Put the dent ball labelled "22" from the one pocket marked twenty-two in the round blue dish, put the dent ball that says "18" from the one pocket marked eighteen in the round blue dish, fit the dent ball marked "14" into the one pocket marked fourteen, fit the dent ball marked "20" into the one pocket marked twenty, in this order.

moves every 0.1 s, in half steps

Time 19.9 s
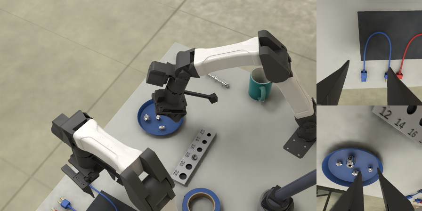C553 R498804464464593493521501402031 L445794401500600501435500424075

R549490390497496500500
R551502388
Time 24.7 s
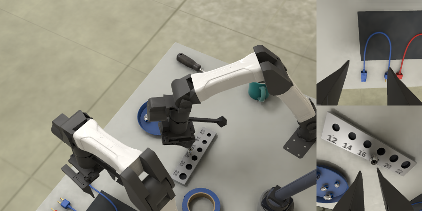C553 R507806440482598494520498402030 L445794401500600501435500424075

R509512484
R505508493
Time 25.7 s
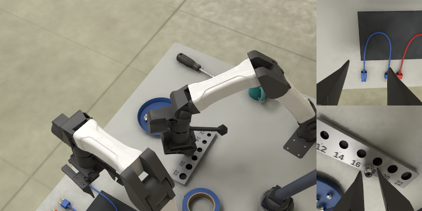C553 R508813438485599495520498402030 L445794401500600501435500424075

hold
R499506501500502500484
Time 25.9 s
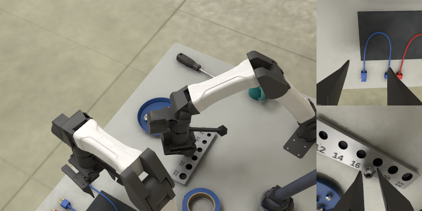C553 R508814438485599495520498402030 L445794401500600501435500424075

hold
R497506500
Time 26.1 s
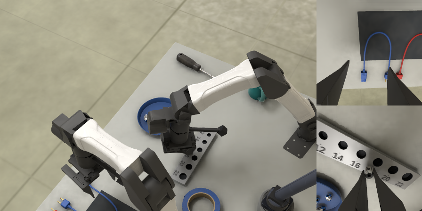C553 R508814438486599495520498402017 L445794401500600501435500424075

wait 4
R499494501
R496482504
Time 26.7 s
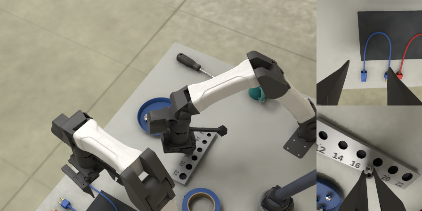C553 R508814438485599495520498402017 L445794401500600501435500424075

R488472519500502503500
R478468541500502506500
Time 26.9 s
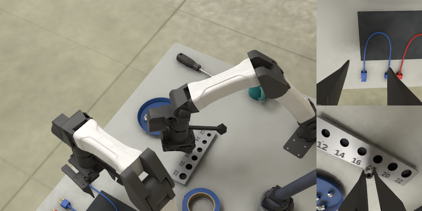C553 R507811439485599495519498402017 L445794401500600501435500424075

R463470573499502508500
R450474595498502510500
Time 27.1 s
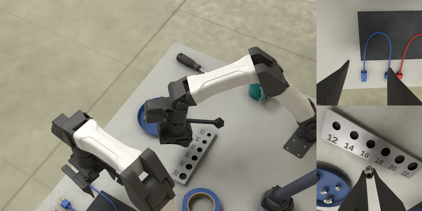C553 R504808445482598495519499402017 L445794401500600501435500424075

R444486611498502510500
R442494616498502510500
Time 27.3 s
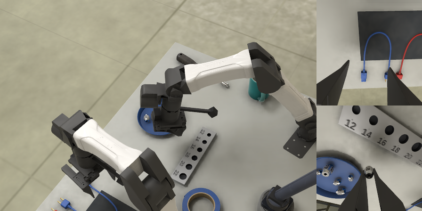C553 R498806455478597495518499402017 L445794401500600501435500424075

R442500616499504508500
R444502611499504508500
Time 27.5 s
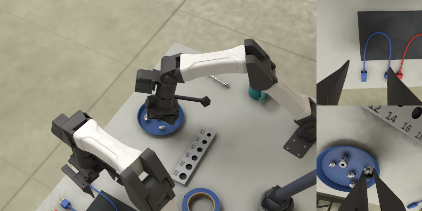C553 R492806466474597495517499401017 L445794401500600501435500424075

R452506599501502507500
R461510583500500506500
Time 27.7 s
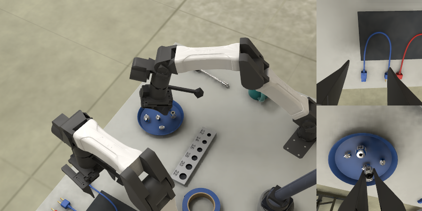C553 R487807476471596496515500401017 L445794401500600501435500424075

R472514559501502504500
R482516540500502503500
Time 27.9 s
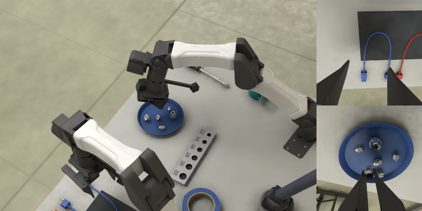C553 R484808482469595497515501401017 L445794401500600501435500424075

R492510521
hold
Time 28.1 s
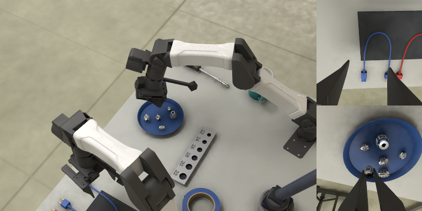C553 R483809485468595497514501401017 L445794401500600501435500424075

hold
R500502497500498500500
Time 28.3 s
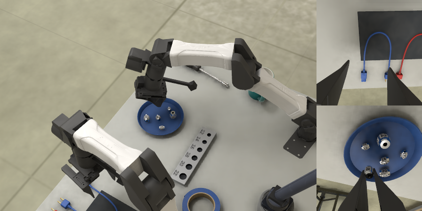C553 R483809485468595497514501401017 L445794401500600501435500424075

hold
R500502500
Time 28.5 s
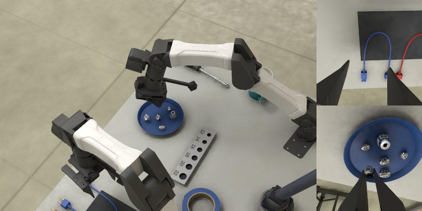C553 R483809485468595497514501401017 L445794401500600501435500424075

hold
R499500499
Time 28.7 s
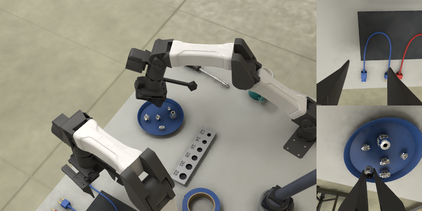C553 R483809485468595497514501401017 L445794401500600501435500424075

R500512497
R499524496
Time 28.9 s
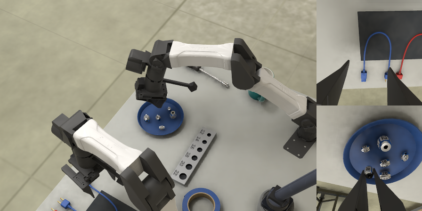C553 R483810485469595497514501401017 L445794401500600501435500424075

R497526497
R496520498
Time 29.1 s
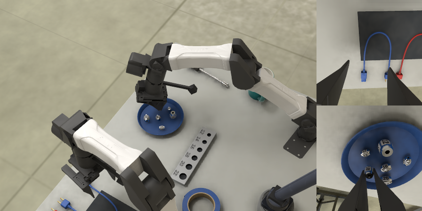C553 R483814485469595497514501401017 L445794401500600501435500424075

R496514498
R496508498
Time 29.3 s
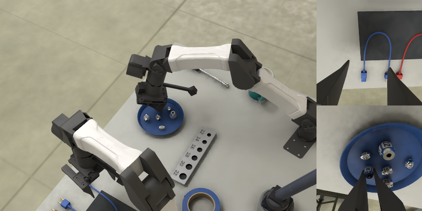C553 R483815485469595497514501401017 L445794401500600501435500424075

R496502498
R497502497500500503510
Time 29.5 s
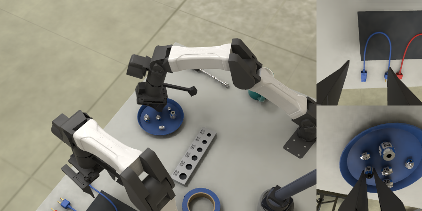C553 R483816484469595497514501401021 L445794401500600501435500424075

hold
hold
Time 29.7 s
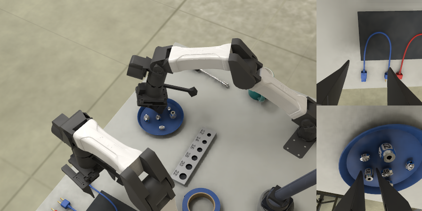C553 R483816484469595497515501401027 L445794401500600501435500424075

hold
hold
R496478498
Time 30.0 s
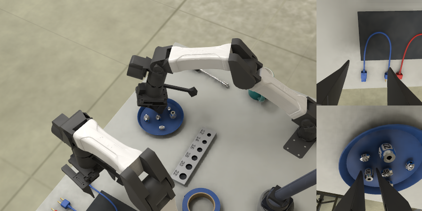C553 R483816484469595497515501401027 L445794401500600501435500424075

R497462497
R498458489501500510500
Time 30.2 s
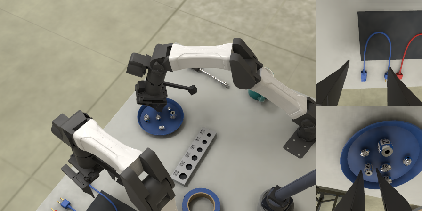C553 R483813484468595497515502401027 L445794401500600501435500424075

R500466479500502518500
R504472462497502530500
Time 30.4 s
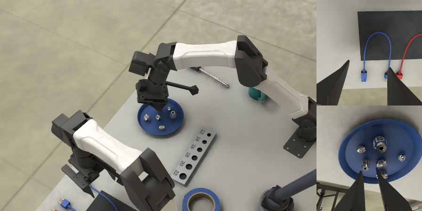C553 R483810482462592497514503401027 L445794401500600501435500424075

R505478448496502538500
R507486438495502542500
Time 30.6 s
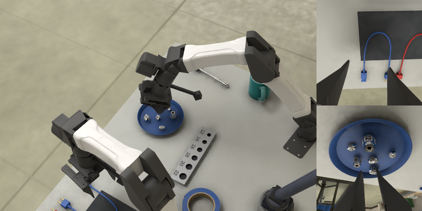C553 R484808477451587496513503401027 L445794401500600501435500424075

R508492437493502541500
R509496444492502536500
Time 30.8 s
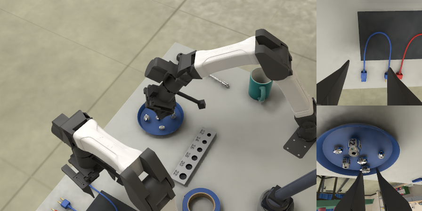C553 R484807472442581496512503401027 L445794401500600501435500424075

R509500452493500531500
R506502468494500524500
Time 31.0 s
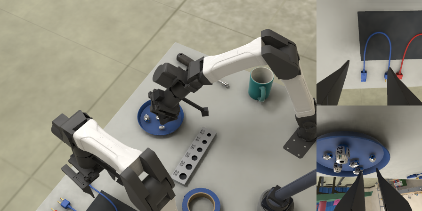C553 R485808467433574494511502401027 L445794401500600501435500424075

R501500480496500517500
hold
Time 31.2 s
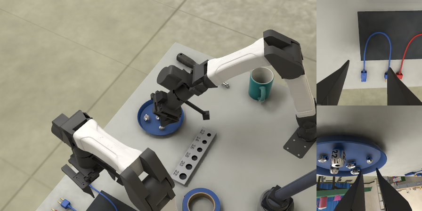C553 R485808466430572494511502401027 L445794401500600501435500424075

R498498494497498505500
hold
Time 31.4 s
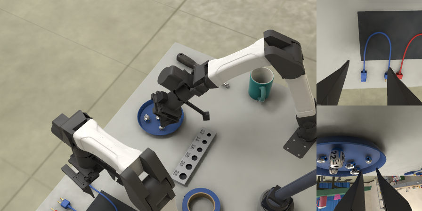C553 R485808466429571493511502401027 L445794401500600501435500424075

hold
R497510497499504501500
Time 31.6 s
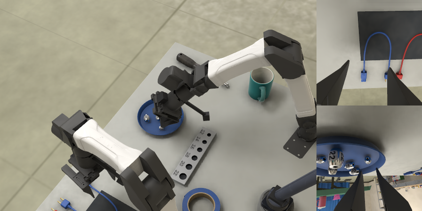C553 R485808465429570493512501401027 L445794401500600501435500424075

R496522496497508503500
R497528497
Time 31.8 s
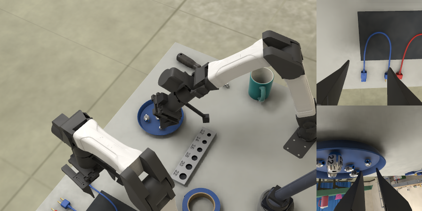C553 R485811465429570494509501400027 L445794401500600501435500424075

R499526499499504501500
R500520500
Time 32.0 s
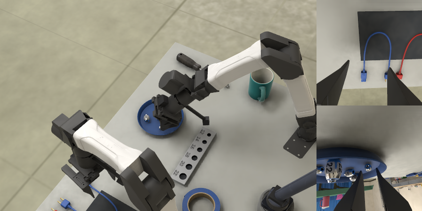C553 R485813465429570494508500400027 L445794401500600501435500424075

R499514501
hold
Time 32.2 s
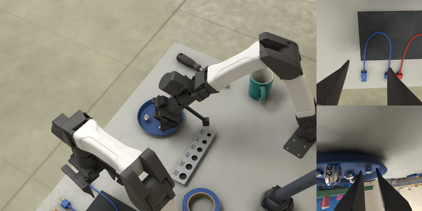C553 R485814465428570494508500400027 L445794401500600501435500424075

R499506499500502500483
R499506499
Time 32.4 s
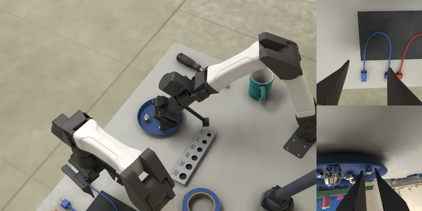C553 R485814465428570494508500400013 L445794401500600501435500424075

hold
hold
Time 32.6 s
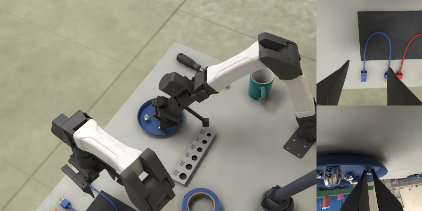C553 R485814465429570494508500400013 L445794401500600501435500424075

R500504500
hold
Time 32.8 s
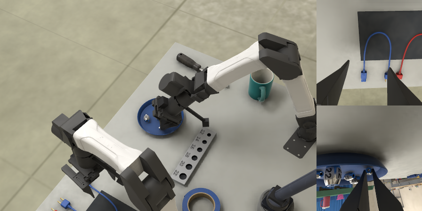C553 R485814465428570494508500400013 L445794401500600501435500424075

hold
R500504500
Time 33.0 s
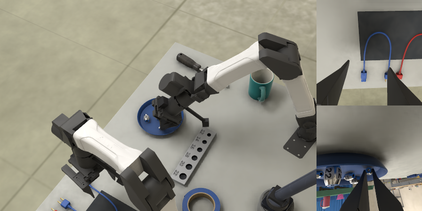C553 R485814465428569494508500400013 L445794401500600501435500424075

hold
hold
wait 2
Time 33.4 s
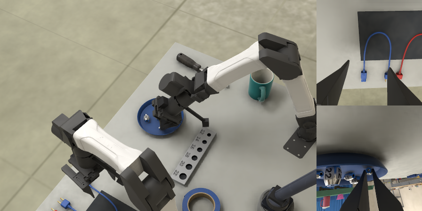C553 R485814465428569494508500400013 L445794401500600501435500424075

R500492500
R500482500499502499500
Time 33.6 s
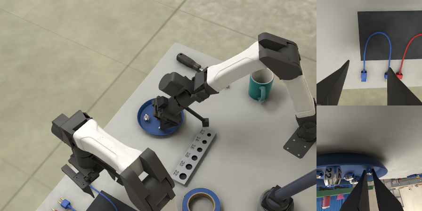C553 R485814465428569494508500400013 L445794401500600501435500424075

R504474499492506494500
R509470498482510486500
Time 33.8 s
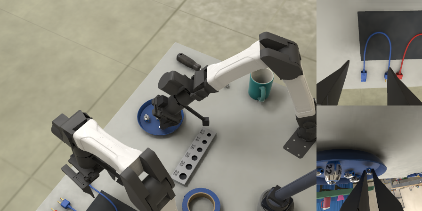C553 R485812465429571494507499400013 L445794401500600501435500424075

R518472490472516474500
R526474487464522468500
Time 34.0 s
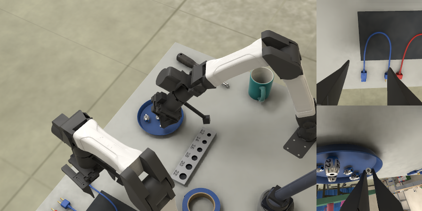C553 R486809464434575491502491400013 L445794401500600501435500424075

R536484484460526464500
R542488481460526461500
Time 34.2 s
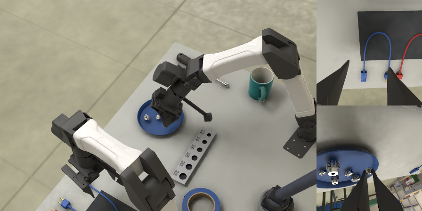C553 R489807463442580487492478403013 L445794401500600501435500424075

R544492480461528462500
R545492481463530461500
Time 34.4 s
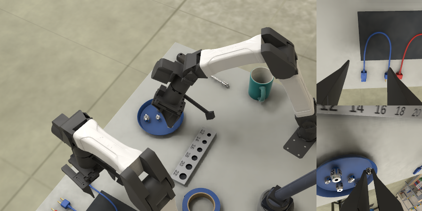C553 R493807461450585481481468407013 L445794401500600501435500424075

R545494481463532461500
R547496480463532461500
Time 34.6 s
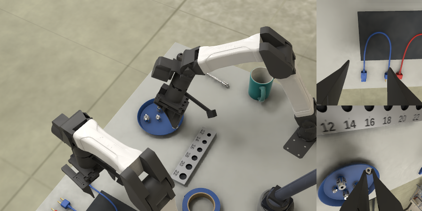C553 R498806460459588475468461414013 L445794401500600501435500424075

R547500480464532460500
R547504480467534460500
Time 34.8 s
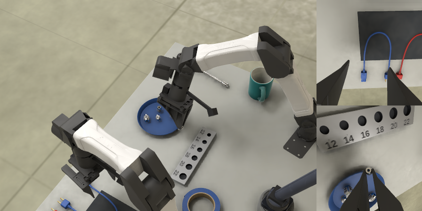C553 R502806458467589469454456423013 L445794401500600501435500424075

R545504481467534460500
R545502481467536460500
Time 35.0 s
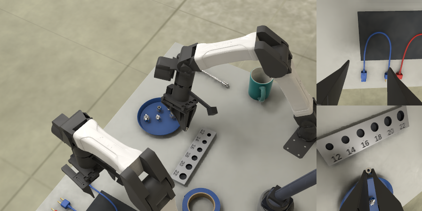C553 R506806456475589463441456433013 L445794401500600501435500424075

R544502480468536458500
R544502480470536457500
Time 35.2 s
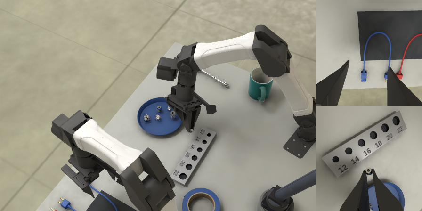C553 R510807455482588457428458445013 L445794401500600501435500424075

R542504481471534459500
R541504483470536457500
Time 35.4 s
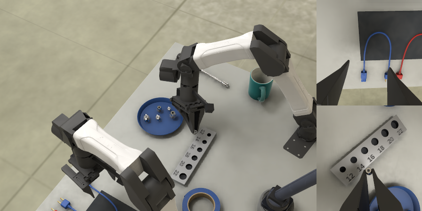C553 R514807453488586450417464457013 L445794401500600501435500424075

R538506482471536456500
R534508484473536457500
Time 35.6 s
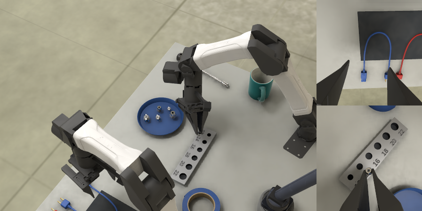C553 R517807452492583445411470467013 L445794401500600501435500424075

R526508487478530463500
R517506493483524469500
